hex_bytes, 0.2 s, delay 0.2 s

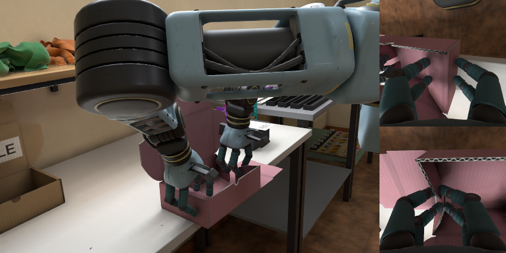R 96 384 821, -10 99 10, -67 1 -75, 0, tips 18 -13 129, 19 0 128, -19 7 130, -19 -6 131. L -8 374 664, 22 91 34, -63 40 -67, 42, tips 18 30 131, 19 -29 131, -19 -27 131, -19 28 131. Base. Camera 428, -2 30 96, 100 5 0

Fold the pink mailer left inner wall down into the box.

7FE7FF7FC800800800FF480080080080080080080080080080080080080A81D8456DB72A81C9648007CD7F68007EF7EE8008457F28007B97EF800800800
